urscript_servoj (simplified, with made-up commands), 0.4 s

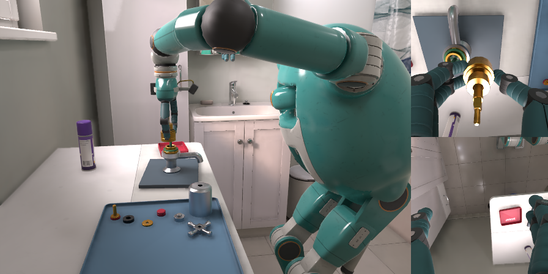R joints -59 105 124 124 -52 111 142, 275 -343 329, 0 0 -100, 0 100 0, 126, tips 0 -75 146, 12 74 147, -12 74 147. L joints 120 52 -84 99 -78 84 154, 496 72 146, 0 0 -100, 13 99 -1, 31, tips 0 25 145, 12 -23 146, -12 -24 146. Torso joints 400. Base. Camera 469 931 374, -8 -96 -28, -100 9 0
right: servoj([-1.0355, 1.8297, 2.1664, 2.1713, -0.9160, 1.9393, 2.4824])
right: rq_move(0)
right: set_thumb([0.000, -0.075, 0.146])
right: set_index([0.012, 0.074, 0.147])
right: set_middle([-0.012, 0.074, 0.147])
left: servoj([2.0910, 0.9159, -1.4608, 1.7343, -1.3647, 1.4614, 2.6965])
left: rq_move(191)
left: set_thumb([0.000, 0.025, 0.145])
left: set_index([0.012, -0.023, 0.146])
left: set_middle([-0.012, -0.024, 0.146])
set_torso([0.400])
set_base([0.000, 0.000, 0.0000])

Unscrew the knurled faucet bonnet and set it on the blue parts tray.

right: servoj([-1.0351, 1.8288, 2.1665, 2.1718, -0.9158, 1.9396, 2.4821])
left: servoj([1.9977, 1.1355, -1.4545, 1.8061, -1.4047, 1.4447, 2.4054])
left: rq_move(221)
left: set_thumb([0.000, -0.005, 0.131])
left: set_index([0.012, 0.000, 0.137])
left: set_middle([-0.012, 0.001, 0.137])
